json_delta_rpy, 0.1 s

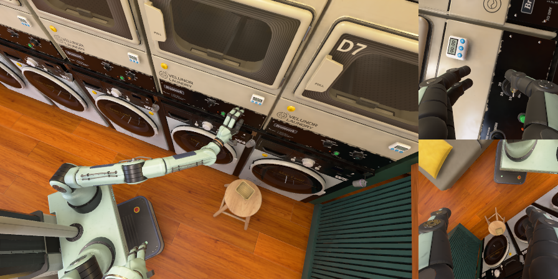R 348 -330 1306, 0 0 -100, 0 100 0, 152, tips 0 -92 177, 15 90 178, -15 90 178. L 988 176 1164, 88 46 10, 21 -18 -96, 71, tips 0 48 176, 15 -46 178, -15 -46 178. Camera 549 -318 2194, 20 38 -90, 92 -40 4

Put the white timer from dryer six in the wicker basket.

{"left": {"position": {"x": 4.1, "y": -5.9, "z": 21.3}, "rotation": {"roll": 2.6, "pitch": 1.1, "yaw": -2.8}, "grip": 0.52}}
